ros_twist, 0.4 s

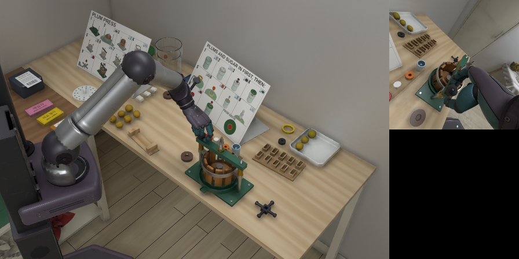R 575 71 191, -1 0 -100, 47 -88 -1, 40, tips 20 19 124, 24 74 126, 6 74 125, -10 41 63, -21 40 56. Base. Camera 6 -1048 1391, 32 66 -68, 90 -43 1

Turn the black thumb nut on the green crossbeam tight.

twist: {linear: {x: 0.002, y: 0.000, z: 0.001}, angular: {x: 0.00, y: -0.01, z: 1.07}}
gripper: {position: 0.041}
thumb: {thumb_x: 0.004, thumb_y: 0.032, thumb_z: 0.000}
index: {index_x: 0.000, index_y: 0.000, index_z: 0.000}
middle: {middle_x: 0.000, middle_y: 0.000, middle_z: 0.000}
ring: {ring_x: 0.000, ring_y: 0.000, ring_z: 0.005}
little: {little_x: 0.000, little_y: 0.000, little_z: 0.004}
cmd_vel: {linear: {x: 0.000, y: 0.000}, angular: {z: 0.000}}
